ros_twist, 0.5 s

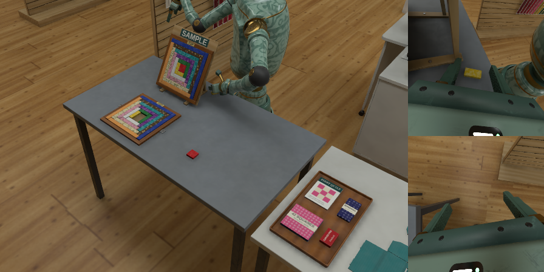R 492 -516 154, 33 -19 -93, -43 -90 3, 110. L 257 186 53, 27 -80 -53, -95 -32 0, 60. Base. Camera 459 1990 1313, -6 -74 -67, -100 7 0

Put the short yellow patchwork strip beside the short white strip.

right_twist: {linear: {x: 0.000, y: 0.000, z: 0.000}, angular: {x: 0.00, y: 0.00, z: 0.00}}
right_gripper: {position: 0.110}
left_twist: {linear: {x: -0.001, y: 0.001, z: -0.053}, angular: {x: 0.00, y: 0.00, z: 0.00}}
left_gripper: {position: 0.060}
cmd_vel: {linear: {x: 0.000, y: 0.000}, angular: {z: 0.000}}
